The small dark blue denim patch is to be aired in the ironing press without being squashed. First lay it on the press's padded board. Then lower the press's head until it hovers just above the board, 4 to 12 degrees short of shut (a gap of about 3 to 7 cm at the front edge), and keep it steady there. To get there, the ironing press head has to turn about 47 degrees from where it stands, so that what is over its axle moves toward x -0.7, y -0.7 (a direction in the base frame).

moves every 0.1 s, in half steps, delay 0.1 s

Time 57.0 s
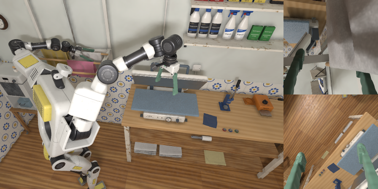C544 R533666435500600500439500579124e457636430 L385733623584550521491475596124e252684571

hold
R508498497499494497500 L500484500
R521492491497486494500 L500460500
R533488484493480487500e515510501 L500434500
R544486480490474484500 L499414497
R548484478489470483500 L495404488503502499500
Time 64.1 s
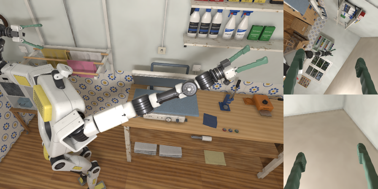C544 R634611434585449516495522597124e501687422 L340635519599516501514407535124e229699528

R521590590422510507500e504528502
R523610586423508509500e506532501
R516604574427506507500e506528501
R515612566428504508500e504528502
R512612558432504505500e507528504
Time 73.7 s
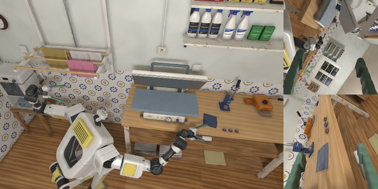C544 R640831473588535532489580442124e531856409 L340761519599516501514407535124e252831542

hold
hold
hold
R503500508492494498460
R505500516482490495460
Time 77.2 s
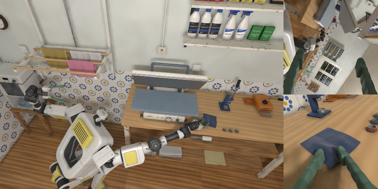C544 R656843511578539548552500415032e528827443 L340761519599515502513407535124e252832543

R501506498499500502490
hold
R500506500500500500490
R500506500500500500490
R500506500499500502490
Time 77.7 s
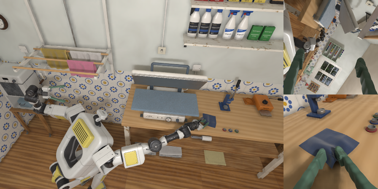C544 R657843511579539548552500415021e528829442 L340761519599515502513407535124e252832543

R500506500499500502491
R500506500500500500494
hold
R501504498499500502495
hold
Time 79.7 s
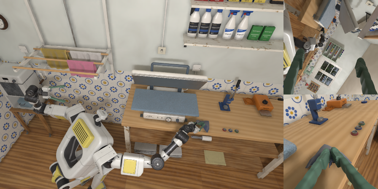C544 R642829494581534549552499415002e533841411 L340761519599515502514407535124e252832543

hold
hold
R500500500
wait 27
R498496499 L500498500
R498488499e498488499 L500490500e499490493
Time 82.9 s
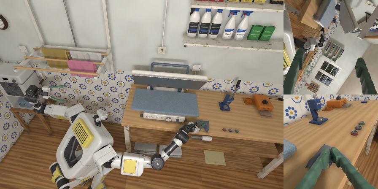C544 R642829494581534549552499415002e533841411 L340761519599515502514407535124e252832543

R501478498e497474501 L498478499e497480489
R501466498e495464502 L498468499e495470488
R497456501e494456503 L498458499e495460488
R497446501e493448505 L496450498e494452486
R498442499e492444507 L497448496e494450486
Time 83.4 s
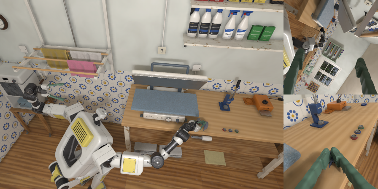C544 R642821494581533549552499415002e532833412 L340754519599515502514407535124e251826540

R498452499e491452504 L499456497e493458492
R498460499e490456502 L498462499e492462494
R500458500e491454500 L499460502e491460495
R500458500e490452502 L500460500e491460495
R500462500e490454502 L498464499e490462497
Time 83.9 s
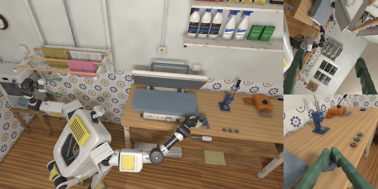C544 R642807494581533549552499415002e529819413 L339741519599515502514407535124e249813537

R500460500501500498500e490454502 L498462499e488462496
R500456500e488450501 L500458500e489458494
R498456499e489446503 L500456500e489456494
R500458500e488446505 L500458500e490456497
R500460500e487448507 L500460500e490458497
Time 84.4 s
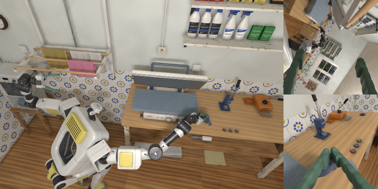C544 R642795494581533549552499415002e526805414 L339730519599515502514407535124e246802536

R500462500e487448507 L500462500e490460497
R500464500e487450507 L500462500e489460499
R500462500e486446509 L502460501e489458499
R502460501e487442511 L504458502e490454497
R501466503499500502500e487446511 L504460502e490456497
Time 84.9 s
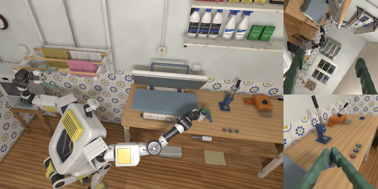C544 R642786494581533549552499415002e523790416 L339720519599515502513407535124e243790535

R502472501e488450510 L503466504e491460500
R502478501e490458506 L503474504e491468504
R502488501e494472503 L502484501e494478503
R502498501 L502494501e499488502
hold
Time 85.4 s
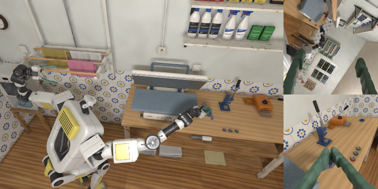C544 R642777494581533549552499415002e520777418 L340711519599515502514407535124e241780535

hold
hold
R498496499 L498498499500500500500
hold
R496500503
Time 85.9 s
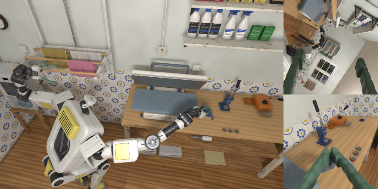C544 R642778494581534549552499415002e520778418 L340711519599515502514407535124e241780535

R479500518500496500500
R456500538501490498500
R433502555502486496500
R420502567504484497500 L500500500
R416502571503482499500
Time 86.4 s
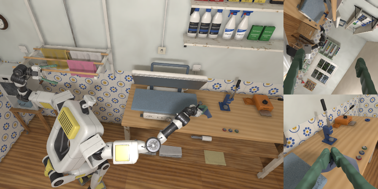C544 R633778502578532554557499418002e521783414 L340711519599515502514407535124e241780535

R415502573503482499500
R413502572504482497500
R413502572504482497500
R413504572501482498500
R413502572501480498500
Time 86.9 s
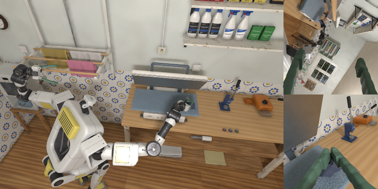C544 R609779521569529566569500428002e521790412 L340711519599515502514407535124e241780535

R411504571502480501500
R412504569502482501500
R412502569500482500500
R412504569500482500500
R412504569500482500500
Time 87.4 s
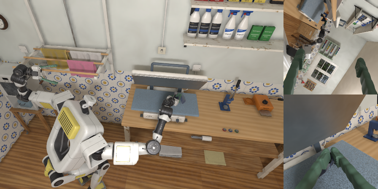C544 R585780541557528577580500440002e521793417 L340711519599515502514407535124e241780535

R411504566500482500500
R411506566500482500500
R419512559500484500500
R448530527499488502500
R481548493496492503500 L500500500
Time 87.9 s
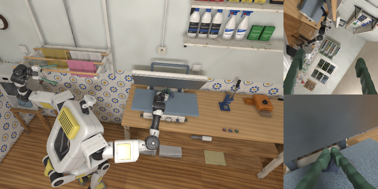C544 R561782559545528585589500454002e519795426 L340711519599515502514407535124e241780535

R507554470
R514552464497498501500
R513550466496500503500
R512546468496500503500
R509544469495500502500
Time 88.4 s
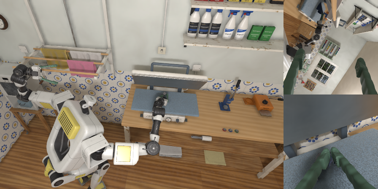C544 R561796553541531586590500457002e520803418 L340711519599515502514407535124e241780535

R507540470
R505536473496500503500
R501534476496500503500
R501534476495500502500
R501532476
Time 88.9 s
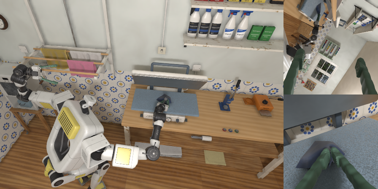C544 R562806545541535584590500456002e520807410 L340711519599515502514407535124e241780535

R501526480497500501500
R501520485497500501540
R500512491497498501540
R499504497499498502540
R500500500500500500540
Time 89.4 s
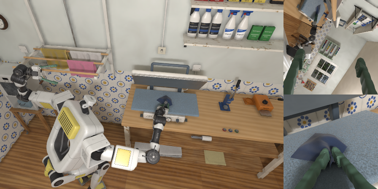C544 R562813541541537584590500456007e520810406 L340711519599515502514407535124e241780535

R500500500500500500530
hold
hold
hold
hold
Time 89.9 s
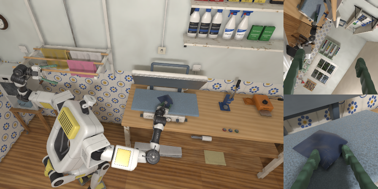C544 R562813540540537584590500457055e520810406 L340711519599515502514407535124e241780535

hold
R500482500
R498464504
R487458525
R473466547500500500465
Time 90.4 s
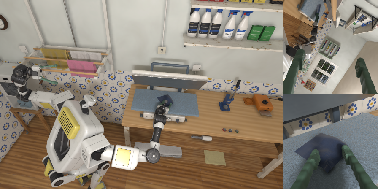C544 R562808541540537584590500457055e520807407 L340711519599515502514407535124e241780535

R465480563
R461496570
R460502572
R463508566
R475524543
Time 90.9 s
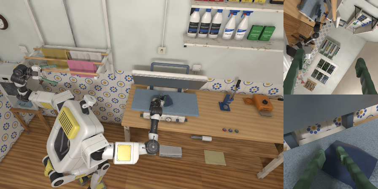C544 R552805559540537584590500457021e519805423 L340711519599515502514407535124e241780535

R489536521
R497536505
R497528501
R488516501
R479504501
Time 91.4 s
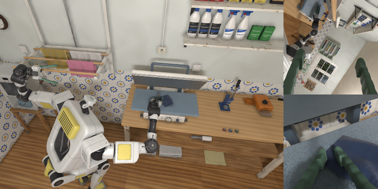C544 R549813564540537584590500457020e518809427 L340711519599515502514407535124e241780535

R471500503
R466500505
R461500505
R460500504
R460500504
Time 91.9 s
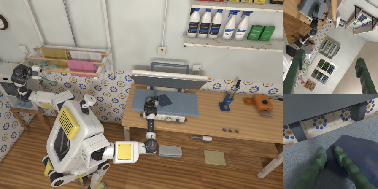C544 R540813565540537584590500457020e517810428 L340711519599515502514407535124e241780535

R462500503
R469500504
R476500503
hold
hold
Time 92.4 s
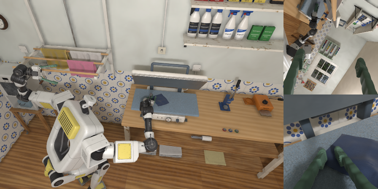C544 R531813565540537584590500457020e517811430 L340711519599515502514407535124e241780535

R500500500
hold
R500498500
R497484496
R497468492500502500504
R499450477503502506500e508468493
R503438459507504513512
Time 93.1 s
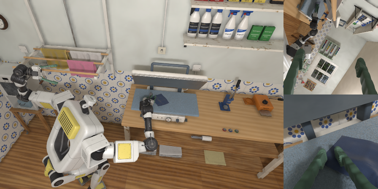C544 R531809565540537584590500456020e517809431 L340711519599515502514407535124e241780535

R514436439509506521500
R517438428513506527508
R518438422516508531500
R518436422516508531508
R518434431516508531500
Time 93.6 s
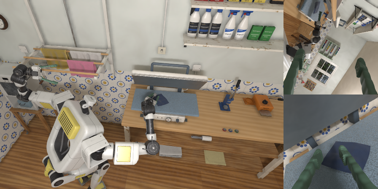C544 R534792548538536586585524453040e520802420 L340711519599515502514407535124e241780535

R515432438514508530506
R512428447514508530500e504460466
R509422457513506532500e502442465
R506416471513506532503e500434478
R503410486513508532500e498426487
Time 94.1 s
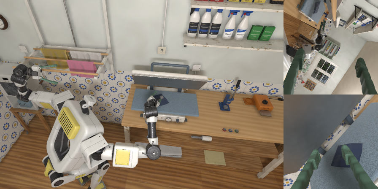C544 R538772531534533588570553453053e521792408 L340711519599515502514407535124e241780535

R496406503513508532500e494418503
R494400512514506530500e489416517
R493402519513506532500e486420522 Le500500500
R493404521513506532500e482420527
R492410523511506531503e480430535
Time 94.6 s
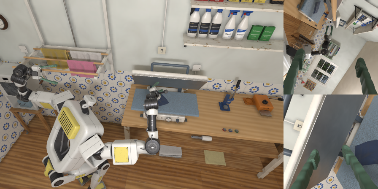C544 R537749531530532590550575457056e519770410 L340711519599515502514407535124e241780535

R492414523511508531500
R493416526513508532500
R493420526513506532500
R492422528511506531500
R493424526511508531500
